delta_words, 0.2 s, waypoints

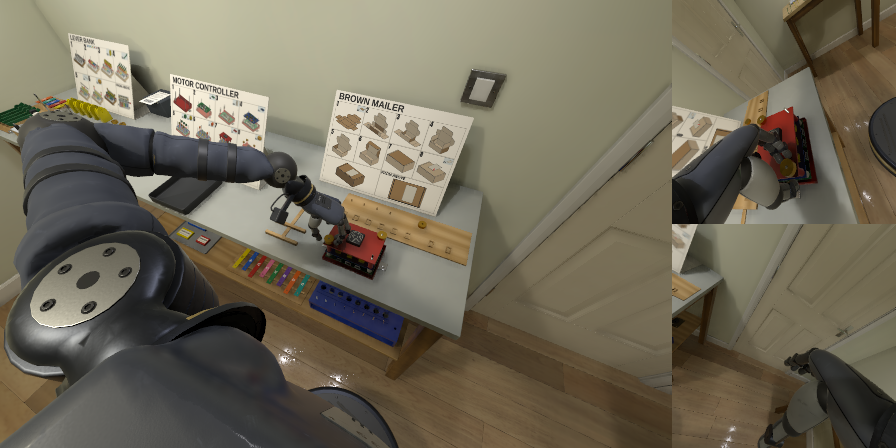R 545 292 -116, 0 100 0, 62 0 78, 96, tips 15 -12 123, 21 106 124, 4 106 125, -13 107 122, -28 104 102. L -20 531 394, -4 100 0, -100 -4 8, 30, tips 15 -24 124, 24 -69 126, 7 -70 125, -10 -41 66, -21 -39 60. Base. Head 38 50. Camera 624, 0 77 64, 100 0 0

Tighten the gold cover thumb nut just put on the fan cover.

R right 0 L right 1 near 1 ccw 16 open 1t500500500i500499500m500499500r500500500l500500500 B500500500 E499500
